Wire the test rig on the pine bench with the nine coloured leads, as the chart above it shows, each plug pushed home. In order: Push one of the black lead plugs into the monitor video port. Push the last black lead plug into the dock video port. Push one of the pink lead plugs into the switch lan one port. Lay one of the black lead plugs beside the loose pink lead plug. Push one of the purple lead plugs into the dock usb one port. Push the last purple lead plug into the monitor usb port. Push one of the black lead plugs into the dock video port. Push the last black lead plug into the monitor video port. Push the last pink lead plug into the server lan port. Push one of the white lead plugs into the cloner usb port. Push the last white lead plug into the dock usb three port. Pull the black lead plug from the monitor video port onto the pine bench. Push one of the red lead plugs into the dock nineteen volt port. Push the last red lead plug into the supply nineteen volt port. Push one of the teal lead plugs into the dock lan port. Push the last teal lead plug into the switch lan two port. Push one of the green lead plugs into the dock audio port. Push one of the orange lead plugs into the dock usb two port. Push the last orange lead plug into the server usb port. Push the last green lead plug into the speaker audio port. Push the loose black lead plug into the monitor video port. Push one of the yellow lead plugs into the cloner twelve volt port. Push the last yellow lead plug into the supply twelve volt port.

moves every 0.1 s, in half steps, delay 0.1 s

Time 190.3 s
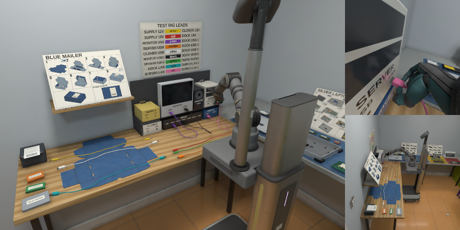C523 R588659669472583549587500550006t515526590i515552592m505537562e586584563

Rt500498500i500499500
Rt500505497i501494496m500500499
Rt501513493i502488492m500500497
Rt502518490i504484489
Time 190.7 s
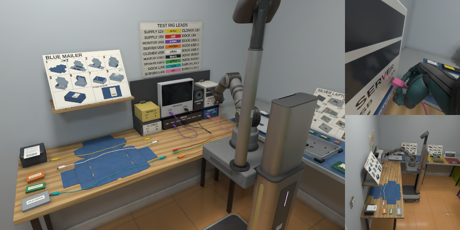C523 R588659669472583549587500550005t515526590i515550591m505537562e586584563

Rt502516491m500500497
Rt502518490i504483489m500500497
hold
Rm500500497
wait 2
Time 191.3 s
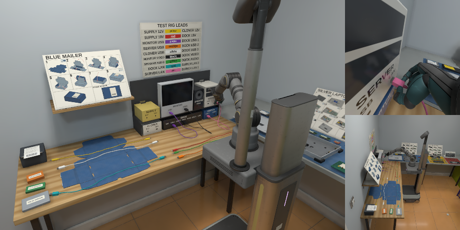C523 R588659669472583549587500550004t515527590i515550592m505537555e586584563

R498498502500502500500t503519488i505481486m500500498
R497498505502506500500t503520488i505480486
R495498507502508500500m500501498
R492498510502508502500
R490498512500508502500
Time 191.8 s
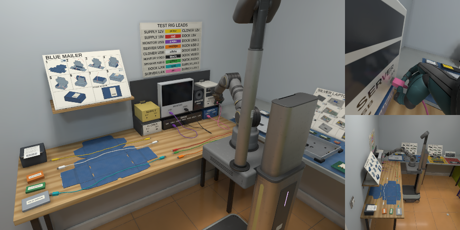C523 R588659669474582550588499547004t514527590i515550592m505537553e585585563

R488498514500506502500
R486498515500504500500
R486498515502504500500
hold
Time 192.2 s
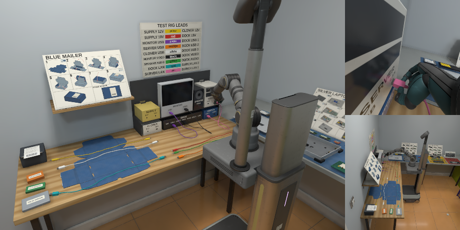C523 R588659670476582551590499543004t512527590i515550592m505538553e584586564

hold
hold
hold
hold
